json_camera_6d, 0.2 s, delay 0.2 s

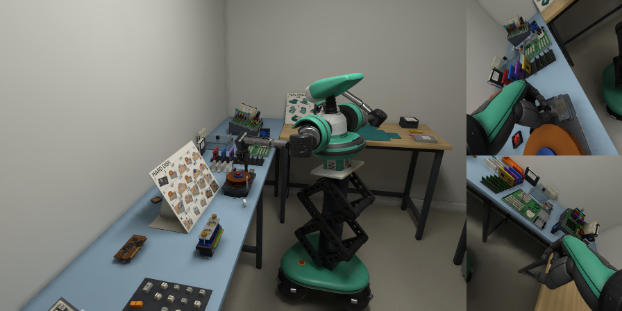R 617 -285 2135, 2 93 37, -97 -7 24, 15, tips 15 26 124, 16 68 125, 6 44 75, -10 40 66, -21 39 60. L 71 61 1638, 3 93 37, -7 37 -93, 2, tips 16 -36 125, 15 -62 126, 7 -44 65, -10 -42 58, -22 -41 52. Base. Camera 762, -2 -93 -37
{"right": {"position": [0.617, -0.285, 2.135], "rotation": [-0.250, 0.361, -0.898, -0.968, -0.071, 0.241], "gripper": 0.015, "thumb": [0.015, 0.026, 0.124], "index": [0.016, 0.068, 0.125], "middle": [0.006, 0.044, 0.075], "ring": [-0.010, 0.040, 0.066], "little": [-0.021, 0.039, 0.060]}, "left": {"position": [0.071, 0.061, 1.638], "rotation": [0.997, -0.003, -0.075, -0.069, 0.373, -0.925], "gripper": 0.002, "thumb": [0.016, -0.036, 0.125], "index": [0.015, -0.062, 0.126], "middle": [0.007, -0.044, 0.065], "ring": [-0.010, -0.042, 0.058], "little": [-0.022, -0.041, 0.052]}, "base": [0.000, 0.000, 0.000]}

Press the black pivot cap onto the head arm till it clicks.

{"right": {"position": [0.617, -0.285, 2.135], "rotation": [-0.250, 0.361, -0.898, -0.968, -0.071, 0.241], "gripper": 0.014, "thumb": [0.015, 0.026, 0.124], "index": [0.015, 0.067, 0.125], "middle": [0.007, 0.043, 0.074], "ring": [-0.010, 0.040, 0.066], "little": [-0.021, 0.039, 0.060]}, "left": {"position": [0.071, 0.062, 1.638], "rotation": [0.997, -0.003, -0.075, -0.069, 0.372, -0.926], "gripper": 0.010, "thumb": [0.015, -0.029, 0.125], "index": [0.015, -0.067, 0.126], "middle": [0.007, -0.044, 0.066], "ring": [-0.010, -0.042, 0.058], "little": [-0.021, -0.041, 0.053]}, "base": [0.000, 0.000, 0.000]}
